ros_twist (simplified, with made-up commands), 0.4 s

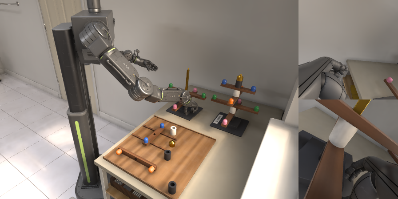R 579 -57 26, 0 11 -99, 88 47 5, 35, tips 12 14 104, 22 57 104, 5 65 105, -9 34 55, -18 33 50. L 371 259 200, 61 -61 -51, -63 -76 16, 81, tips 13 10 103, 18 -89 104, 3 -90 105, -11 -90 102, -24 -88 86. Base. Camera 257 -1152 742, 5 87 -49, 100 -6 -1

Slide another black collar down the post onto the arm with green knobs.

right_twist: {linear: {x: 0.000, y: 0.000, z: 0.000}, angular: {x: 0.00, y: 0.00, z: 0.00}}
right_gripper: {position: 0.033}
right_thumb: {thumb_x: 0.000, thumb_y: 0.000, thumb_z: 0.000}
right_index: {index_x: 0.000, index_y: 0.012, index_z: 0.004}
right_middle: {middle_x: 0.000, middle_y: 0.000, middle_z: 0.000}
right_ring: {ring_x: 0.000, ring_y: 0.000, ring_z: 0.000}
right_little: {little_x: 0.000, little_y: 0.000, little_z: 0.000}
left_twist: {linear: {x: 0.000, y: 0.001, z: 0.000}, angular: {x: 0.00, y: 0.00, z: 0.00}}
left_gripper: {position: 0.081}
left_thumb: {thumb_x: 0.000, thumb_y: 0.000, thumb_z: 0.000}
left_index: {index_x: 0.000, index_y: 0.000, index_z: 0.000}
left_middle: {middle_x: 0.000, middle_y: 0.000, middle_z: 0.000}
left_ring: {ring_x: 0.000, ring_y: 0.000, ring_z: 0.000}
left_little: {little_x: 0.000, little_y: 0.000, little_z: 0.000}
cmd_vel: {linear: {x: 0.000, y: 0.000}, angular: {z: 0.000}}
